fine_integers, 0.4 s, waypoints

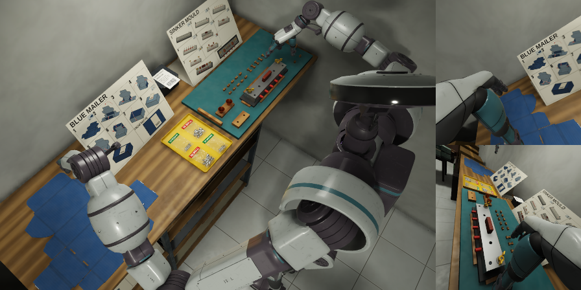R 477 -666 121, 3 3 -100, 73 68 4, 82, tips 23 -11 153, 21 128 153, 9 55 93. L 728 371 264, 0 0 -100, -100 0 0, 119, tips 21 13 152, 30 -130 154, 6 -130 154. Base. Camera 91 633 1342, 26 -47 -84, -86 -52 3
47721,-66593,12147,12424,28724,581,8235,2317,-1111,15268,2128,12848,15305,881,5478,9286,72830,37105,26430,22213,-22213,0,11900,2135,1348,15195,2995,-12958,15361,582,-13009,15448,0,0,0

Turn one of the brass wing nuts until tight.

47782,-66535,12500,11817,29042,471,7219,2141,-389,15291,2125,11841,15472,883,5480,9300,72835,37095,26412,22209,-22216,8,11900,2134,1347,15195,2996,-12955,15362,582,-13005,15450,-12,-18,-1
